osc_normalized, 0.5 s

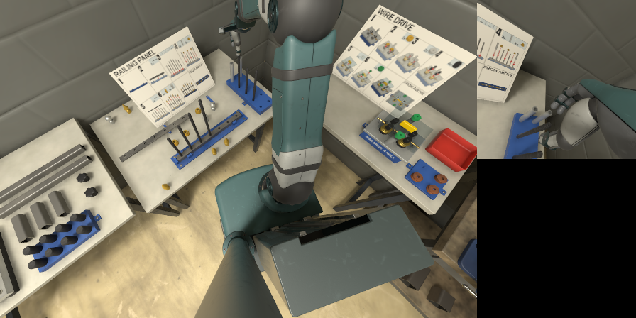R 681 -33 291, 0 0 -100, 100 -7 0, 46, tips 15 16 125, 24 77 125, 7 77 125. Base. Camera -6 157 814, 35 -10 -93, -28 -96 0

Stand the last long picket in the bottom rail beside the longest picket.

[0.077, -0.090, -0.028, 0.005, 0.002, -0.033, 0.05, 0.000, 0.000, 0.000, 0.000, 0.000, 0.000, 0.000, 0.000, 0.000, 0.000, 0.000, 0.000]
